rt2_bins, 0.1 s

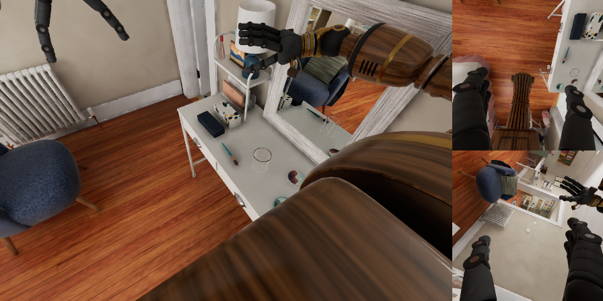R 577 -411 531, 58 80 -17, -24 37 90, 126, tips 0 -75 145, 23 74 147, 0 74 147, -23 74 147. L 666 -43 619, 0 0 -100, 0 -100 0, 126, tips 0 76 145, 23 -74 147, 0 -74 147, -23 -74 147. Camera 115 -42 819, 53 -34 -78, -54 -84 0

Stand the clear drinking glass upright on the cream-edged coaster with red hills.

0 130 126 109 140 131 119 0 128 128 128 128 128 128 128 128 128 128 128 128 128 128 128 128 128 128 0 128 128 128 128 128 128 128 128 128 128 128 128
